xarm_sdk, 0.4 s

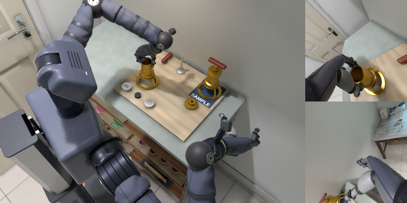R 455 -330 352, 75 56 -36, 51 -83 -22, 96, tips 15 -12 123, 21 106 124, 4 106 125, -13 107 122, -28 104 102. L 490 229 157, 0 0 -100, 33 -95 0, 52, tips 15 -12 125, 24 -79 126, 6 -79 126, -10 -40 66, -22 -39 60. Base. Camera -1 -492 1030, 35 47 -81, 80 -60 0
right.set_servo_cartesian([455.2, -330.4, 352.1, -147.9, -65.1, 2.1])
right.set_gripper_position(850)
right.move_thumb(14.9, -12.0, 123.1)
right.move_index(21.1, 105.6, 124.2)
right.move_middle(3.9, 106.3, 125.3)
right.move_ring(-12.6, 106.7, 121.6)
right.move_little(-28.2, 104.4, 102.2)
left.set_servo_cartesian([490.3, 229.0, 157.0, 180.0, 0.2, 19.0])
left.set_gripper_position(461)
left.move_thumb(14.8, -11.8, 124.9)
left.move_index(24.0, -79.0, 125.9)
left.move_middle(6.4, -78.8, 126.3)
left.move_ring(-9.7, -40.3, 65.9)
left.move_little(-21.5, -38.8, 59.7)
base.move(0.0, 0.0, 0.0)

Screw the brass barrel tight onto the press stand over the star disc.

right.set_servo_cartesian([455.6, -331.2, 351.7, -147.9, -65.1, 2.1])
left.set_servo_cartesian([490.9, 227.5, 149.0, 180.1, 0.1, -8.2])
left.set_gripper_position(311)
left.move_thumb(17.9, -53.3, 113.4)
left.move_index(21.6, -56.7, 121.6)
left.move_middle(5.7, -58.2, 119.3)
left.move_ring(-9.7, -40.3, 60.7)
left.move_little(-20.0, -38.8, 54.9)
base.move(-0.1, 0.0, 0.0)
